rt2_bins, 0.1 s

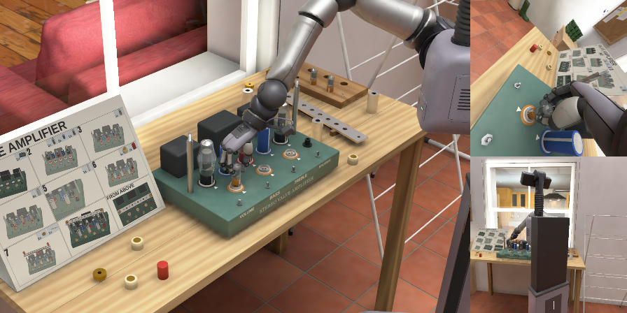R 551 68 113, 0 1 -100, 86 52 0, 14, tips 13 24 104, 20 49 105, 5 52 105, -8 36 47. Base. Camera 493 1513 1080, 4 -84 -54, -100 -6 2

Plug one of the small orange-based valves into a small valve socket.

0 128 128 128 128 128 128 255 128 128 128 128 128 128 128 128 128 128 128 128 128 128 128
